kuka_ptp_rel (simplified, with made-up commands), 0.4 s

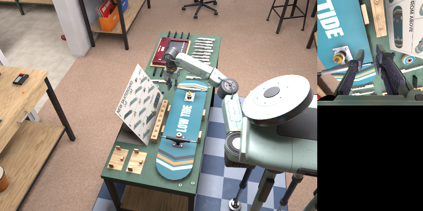R joints 82 108 -80 65 -77 106 -90, 635 -444 158, 1 0 -100, 97 -22 1, 27. Torso joints 600. Base. Camera 332 804 1346, 21 -66 -72, -97 -24 -7

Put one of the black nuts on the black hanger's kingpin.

PTP_REL {A1 0.15, A2 0.06, A3 0.09, A4 0.21, A5 0.06, A6 0.00, A7 0.10}
SET_base({forward 13.2, left -61.4, turn_left 0.08})
